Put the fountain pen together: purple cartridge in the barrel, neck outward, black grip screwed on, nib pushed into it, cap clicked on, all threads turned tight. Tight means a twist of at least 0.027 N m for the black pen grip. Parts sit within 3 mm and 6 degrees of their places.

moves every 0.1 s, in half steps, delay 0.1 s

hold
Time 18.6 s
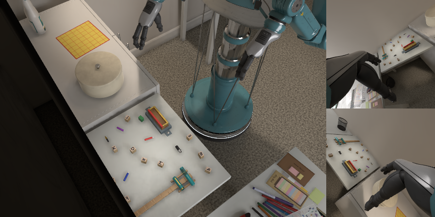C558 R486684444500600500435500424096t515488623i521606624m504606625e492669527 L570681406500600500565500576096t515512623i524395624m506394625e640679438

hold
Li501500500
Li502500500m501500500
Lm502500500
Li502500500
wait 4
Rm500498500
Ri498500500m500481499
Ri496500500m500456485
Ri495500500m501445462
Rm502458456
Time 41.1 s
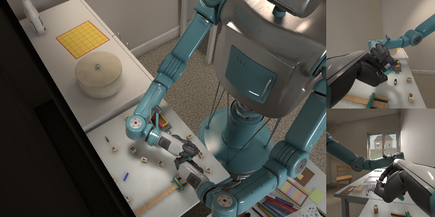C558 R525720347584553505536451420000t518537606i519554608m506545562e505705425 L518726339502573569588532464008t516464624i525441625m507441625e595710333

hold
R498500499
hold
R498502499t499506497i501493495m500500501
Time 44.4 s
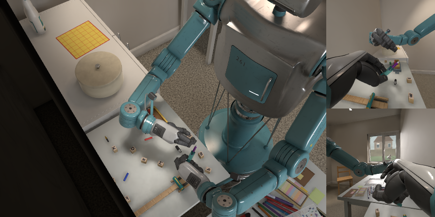C558 R521709353584554505536452420011t517529606i517566608m506543576e500705431 L518726339502573569588532464008t516464624i525441625m507441625e595710333

Rm500500499
Rt513506503i500505503m500500504
Rt535522500i497535509m498510529
Rt546541489i503560502m497553550
Rt536554475i507563489m498597530
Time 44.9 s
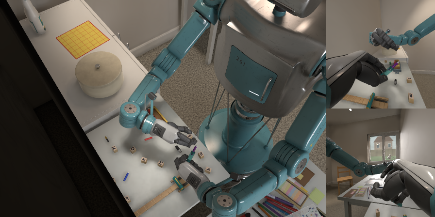C558 R521709353584553505536452420011t541540610i515586617m506546594e500705431 L518726339502573569588532464008t516464624i525441625m507441625e595710333

Rt509555467i508543481m500595499
Rt490540473i508520486
Rt487520486i505508492
Rt493506497m500508492
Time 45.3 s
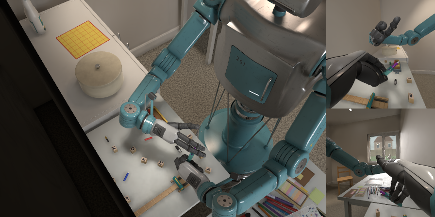C558 R521709353584554505536452420029t562600575i525642599m504647609e500705431 L518726339502573569588532464008t516464624i525441625m507441625e595710333

Rt496502500m500506494
R497502497501504503500 L494502498505494498500
R490504494500508504500t498500501 L487506495510486496500e508504497
R483508489499514508500t499500500 L478512491518476492500e512508498
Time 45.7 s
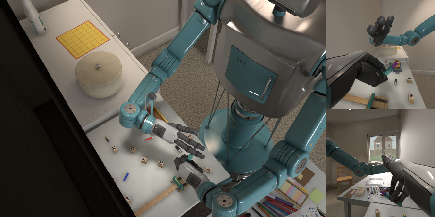C558 R521709352584555504535452419029t556604574i527643597m504653602e500706432 L517726338501571571589532467008t516464624i525441625m507441625e595710333

R478510485497520512500 L468518487523466490500e510514506
R474512483498524516500 L461520489529460488500
R473512482498526516500 L458520487531456487500
R471514480498526516500 L458520487533454488500
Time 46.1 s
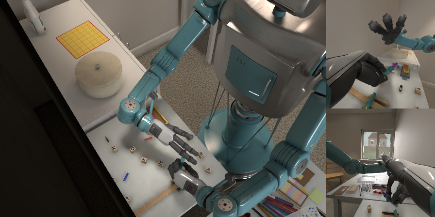C558 R516712349578562491527454415030t555604574i527643597m504653602e498707436 L509729337487558581596528496008t516464624i525441625m507441625e597713336

R471514480498526516500 L460520488533454488500
R473514481498526516500 L460520488531456487500
R473514481498528516500 L460520488531456487500
R472514478500528517500 L461520491531456487500
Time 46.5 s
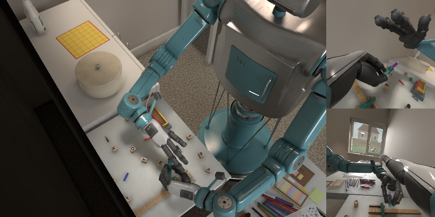C558 R509715344567570477516456412030t555604574i527643597m504653602e497709440 L500732334465540584594514532008t516464624i525441625m507441625e598719341

R470516477500530517500 L463520491529458488500
R464520472499534519500 L468516494523464490500e508516516
R455526467500538522500 L474512496520472493500e510510506
R447530459500544522500 L483510495515480495500e507508503
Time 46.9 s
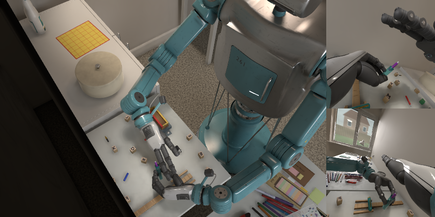C558 R501719338550578463501457410030t555604574i527643597m504653602e497711443 L492736332445528579582498558008t516464624i525441625m507441625e600723345

R443536455502548522500 L487508495510484497500e503506508
R444538456500548522500 L490508498508486497500
R453540462501542520500 L492510499507488499500
R472546474501528513500 L494518500505492498500
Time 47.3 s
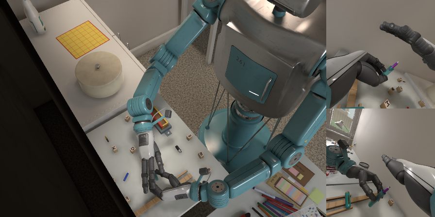C558 R489727329523584451478456413030t555604574i527643597m504653602e499712441 L489737331437524574574491566008t516464624i525441625m507441625e600724347

R485550483501516509500 L496524498
R497552492 L498528499
R502552496 L500528500
R505544498500502500500 L500524500
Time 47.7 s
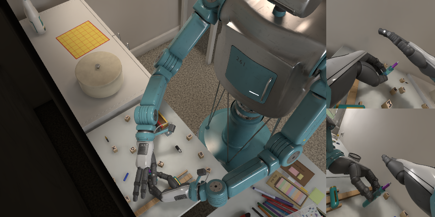C558 R486737326514585450471455415030t555604574i527643597m504653602e503715439 L488742331435523573572490568008t516464624i525441625m507441625e599724349

R505534498 L500520500
R504522500 L500516500
R503514499 L500510500
hold
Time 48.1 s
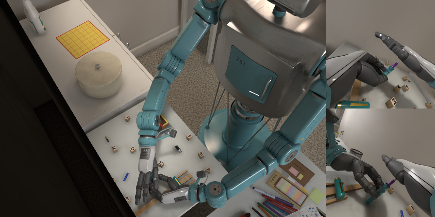C558 R487743325513585450471455416030t555604574i527643597m504653602e505716439 L488746331435522573573490568008t517464624i525441625m508441625e598724349

hold
hold
R502506501
R503512499
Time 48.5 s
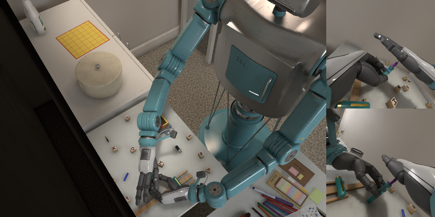C558 R487744325513585450471455416030t555604574i527643597m504653602e505717439 L488746331435522573573490568008t517464624i525441625m508441625e598724349

R505518498
R505520498
R505522498
R505522498
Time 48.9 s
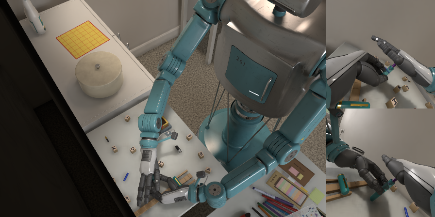C558 R488748325513585450471455416030t555604574i527643597m504653602e506717439 L488746331435522573573490568008t517464624i525441625m508441625e598724349

R505526498
R507528499 L500506500
R509534499
R509538499
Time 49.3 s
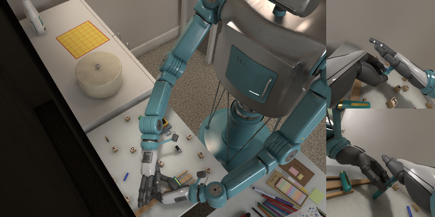C558 R488750324513585449471454416030t555604574i527643597m504653602e507717438 L488746331435523573572490568008t517464624i525441625m508441625e598724349

R511544500
R513548499
R513546499
R513542501
